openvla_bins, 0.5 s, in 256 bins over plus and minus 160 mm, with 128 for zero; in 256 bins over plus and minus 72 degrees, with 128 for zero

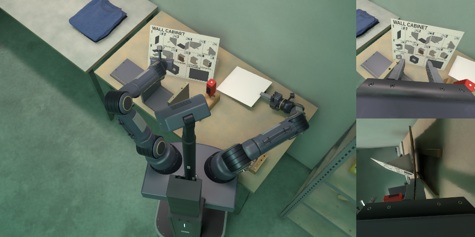R 493 -139 2128, -73 -44 53, 23 57 79, 2. L -66 -309 1892, 14 -39 91, 99 11 -10, 50. Base. Camera 1924, -4 -45 -89

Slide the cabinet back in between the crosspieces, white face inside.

127 119 111 128 128 128 1 128 128 128 128 128 128 116 128 128 128
